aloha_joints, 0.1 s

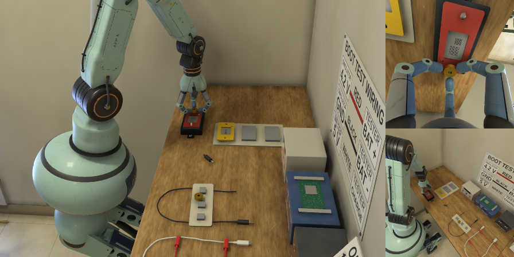R joints -39 6 134 -13 32 -107, 242 209 36, 1 1 -100, -92 40 0, 29, tips 0 -23 133, 20 11 133, -19 11 133. Torso joints 165. Camera 324 -1143 811, -6 85 -53, 100 4 -4
[-0.677, 0.108, 2.331, -0.229, 0.551, -1.864, 0.21, 0.000, -0.023, 0.133, 0.020, 0.011, 0.133, -0.019, 0.011, 0.133, 0.165]

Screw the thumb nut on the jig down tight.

[-0.682, 0.111, 2.328, -0.242, 0.558, -2.337, 0.21, 0.000, -0.023, 0.133, 0.019, 0.010, 0.133, -0.020, 0.010, 0.133, 0.165]
